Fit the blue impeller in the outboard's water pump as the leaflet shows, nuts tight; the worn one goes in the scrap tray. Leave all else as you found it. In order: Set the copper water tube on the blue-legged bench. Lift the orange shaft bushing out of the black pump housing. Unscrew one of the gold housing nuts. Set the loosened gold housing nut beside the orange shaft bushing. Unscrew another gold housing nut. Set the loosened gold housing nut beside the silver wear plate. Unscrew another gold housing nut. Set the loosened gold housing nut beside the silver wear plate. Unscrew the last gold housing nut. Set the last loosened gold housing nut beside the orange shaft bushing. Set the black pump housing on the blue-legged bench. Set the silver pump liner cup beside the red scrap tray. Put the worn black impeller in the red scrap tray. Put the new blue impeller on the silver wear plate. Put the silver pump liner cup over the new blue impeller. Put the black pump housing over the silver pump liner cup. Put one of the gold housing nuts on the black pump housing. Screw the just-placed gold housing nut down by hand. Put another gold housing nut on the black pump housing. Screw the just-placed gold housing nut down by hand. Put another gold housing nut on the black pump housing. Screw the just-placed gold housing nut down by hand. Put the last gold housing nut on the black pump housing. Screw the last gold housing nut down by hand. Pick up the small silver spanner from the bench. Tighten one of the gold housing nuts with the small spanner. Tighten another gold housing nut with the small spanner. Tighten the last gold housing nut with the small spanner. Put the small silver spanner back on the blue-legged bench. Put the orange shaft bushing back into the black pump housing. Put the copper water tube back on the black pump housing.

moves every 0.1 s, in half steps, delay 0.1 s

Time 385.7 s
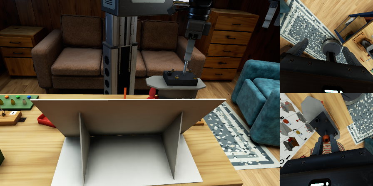C533 R545560401500600500528500596022e488468394 L640535451500600500421500439110e626455511

R500556500
R500560500
R500554500
R500542502
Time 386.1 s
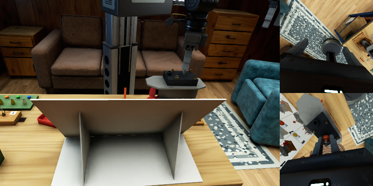C533 R545569401500600500528500596022e490475393 L640535451500600500421500439110e626455511

R500526502
hold
hold
R500504500
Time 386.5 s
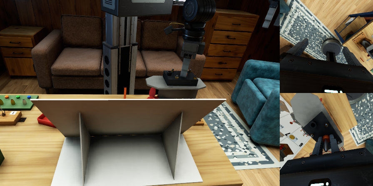C533 R545575401500600500528500596022e491479392 L640535451500600500421500439110e626455511

hold
R500504500500500500516
hold
hold
hold
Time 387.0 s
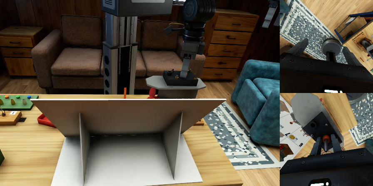C533 R545575401500600500528500596038e491479392 L640535451500600500421500439110e626455511

R500498500
R500472500e494466506
R498440500500500500492
R492410503
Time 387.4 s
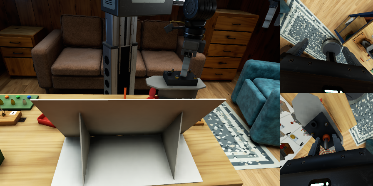C533 R545571401500600500528500596038e491478392 L640535451500600500421500439110e626455511

R481406510
R454446522
R426502532
R412546535e444512474
